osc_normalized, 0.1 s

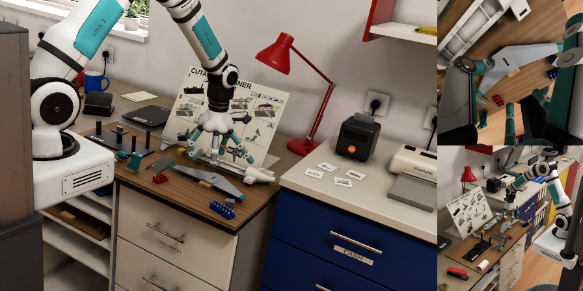R 560 -88 111, -1 0 -100, -100 -7 1, 95, tips 0 -55 147, 113 -37 129, 33 45 147, -33 45 147, -113 -37 129. Base. Camera -449 -786 661, 77 51 -39, 60 -79 13

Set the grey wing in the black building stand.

[0.006, -0.004, -0.045, 0.000, 0.000, -0.014, -0.28, 0.000, -0.029, -0.001, 0.000, 0.000, 0.000, 0.018, 0.023, 0.000, -0.018, 0.023, 0.000, 0.000, 0.000, 0.000, 0.000, 0.000, 0.000]
